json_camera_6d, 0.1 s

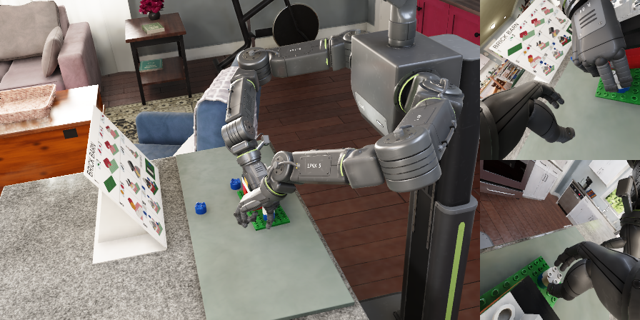R 73 113 1367, 9 87 49, 52 38 -77, 31, tips 13 18 104, 21 62 105, 5 62 105, -8 36 47, -18 35 43. L 41 154 1255, 9 86 50, 94 9 -33, 45, tips 12 -11 104, 20 -68 105, 5 -68 105, -8 -34 55, -17 -33 50. Base. Camera 853, -9 -86 -50
{"right": {"position": [0.073, 0.113, 1.367], "rotation": [0.852, -0.323, 0.412, 0.515, 0.378, -0.769], "gripper": 0.031, "thumb": [0.013, 0.018, 0.104], "index": [0.021, 0.062, 0.105], "middle": [0.005, 0.062, 0.105], "ring": [-0.008, 0.036, 0.047], "little": [-0.018, 0.035, 0.043]}, "left": {"position": [0.041, 0.154, 1.255], "rotation": [0.331, -0.495, 0.803, 0.939, 0.090, -0.332], "gripper": 0.045, "thumb": [0.012, -0.011, 0.104], "index": [0.020, -0.068, 0.105], "middle": [0.005, -0.068, 0.105], "ring": [-0.008, -0.034, 0.055], "little": [-0.017, -0.033, 0.050]}, "base": [0.000, 0.000, 0.000]}

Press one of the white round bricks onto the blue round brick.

{"right": {"position": [0.068, 0.074, 1.345], "rotation": [0.854, -0.324, 0.408, 0.512, 0.383, -0.768], "gripper": 0.043, "thumb": [0.013, 0.012, 0.104], "index": [0.021, 0.067, 0.105], "middle": [0.005, 0.067, 0.105], "ring": [-0.008, 0.035, 0.051], "little": [-0.018, 0.033, 0.046]}, "left": {"position": [0.041, 0.153, 1.255], "rotation": [0.331, -0.495, 0.803, 0.939, 0.090, -0.332], "gripper": 0.045, "thumb": [0.012, -0.011, 0.104], "index": [0.020, -0.068, 0.105], "middle": [0.005, -0.068, 0.105], "ring": [-0.008, -0.034, 0.056], "little": [-0.018, -0.033, 0.050]}, "base": [0.000, 0.000, 0.000]}
